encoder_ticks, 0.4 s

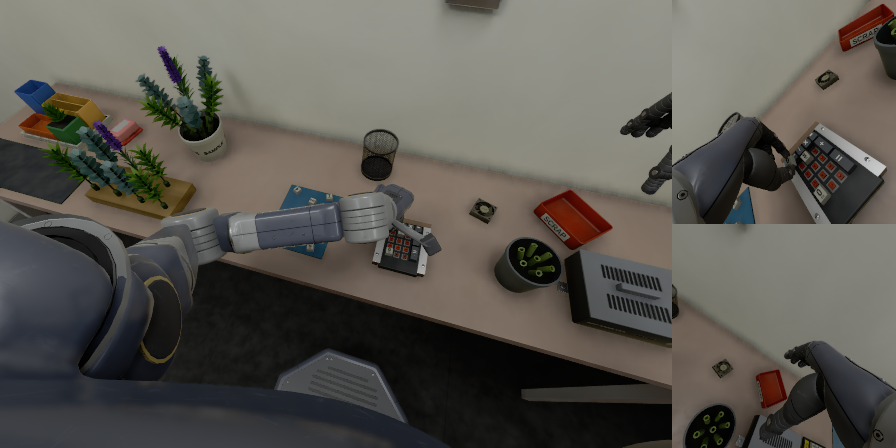R joints 59 81 -52 98 65 -96 25, 516 -314 1164, 0 0 -100, 100 0 0, 96, tips 15 -12 123, 21 106 124, 4 106 125, -13 107 122, -28 104 102. L joints 29 44 -88 109 9 -80 56, 454 -5 924, 12 -4 -99, -96 26 -13, 3, tips 15 -34 125, 16 -60 126, 6 -44 70, -10 -41 62, -21 -40 56. Torso joints 622. Base. Head 17 59. Camera 98 19 1468, 49 15 -86, 30 -95 0
2723,2967,1461,3158,2787,952,2335,96,15,-12,123,21,106,124,4,106,125,-13,107,122,-28,104,102,2372,2549,1047,3284,2149,1143,2691,3,15,-34,125,16,-60,126,6,-44,70,-10,-41,62,-21,-40,56,622,0,0,2048,2245,2717

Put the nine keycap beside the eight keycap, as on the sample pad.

2722,2968,1461,3159,2788,951,2337,96,15,-12,123,21,106,124,4,106,125,-13,107,122,-28,104,102,2139,2535,1131,3164,2024,998,2907,0,15,-38,123,16,-55,125,6,-44,70,-10,-41,62,-21,-40,56,622,0,0,2048,2245,2716
